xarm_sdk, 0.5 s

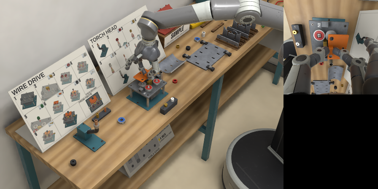R 718 -331 1007, 1 -4 -100, 36 -93 4, 5, tips 0 -15 175, 30 95 176, 0 14 178, -30 95 176. Base. Camera 1447 955 2221, -35 -65 -68, -88 48 0
arm.set_servo_cartesian([718.0, -330.8, 1006.5, 177.6, 0.3, 20.9])
arm.set_gripper_position(31)
arm.move_thumb(0.0, -14.9, 175.2)
arm.move_index(30.3, 95.3, 175.6)
arm.move_middle(0.0, 13.8, 177.5)
arm.move_ring(-30.3, 95.4, 175.6)
base.move(0.0, 0.0, 0.0)

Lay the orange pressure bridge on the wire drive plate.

arm.set_servo_cartesian([717.9, -330.9, 987.4, 177.5, 0.2, 21.0])
arm.set_gripper_position(0)
arm.move_thumb(0.0, 2.9, 166.4)
arm.move_index(30.3, 95.0, 175.8)
arm.move_middle(0.0, -14.1, 163.6)
arm.move_ring(-30.3, 95.0, 175.8)
